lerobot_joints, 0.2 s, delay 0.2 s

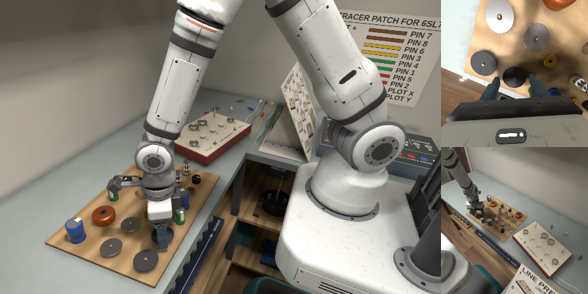R joints -28 35 125 -1 20 -5, 432 199 35, 0 -1 -100, 56 -83 0, 64. Torso joints 521. Base. Camera 173 557 537, 29 -80 -52, -93 -37 6
{"j1.pos": -28.3, "j2.pos": 35.5, "j3.pos": 124.9, "j4.pos": -0.6, "j5.pos": 19.9, "j6.pos": -5.3, "grip.pos": 58, "t1.pos": 520.9, "forward.pos": 0.0, "left.pos": 0.0, "turn_left.pos": 0.0}

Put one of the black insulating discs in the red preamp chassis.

{"j1.pos": -28.1, "j2.pos": 36.2, "j3.pos": 125.1, "j4.pos": 0.3, "j5.pos": 18.6, "j6.pos": -6.3, "grip.pos": 41, "t1.pos": 520.9, "forward.pos": 0.1, "left.pos": 0.0, "turn_left.pos": 0.0}
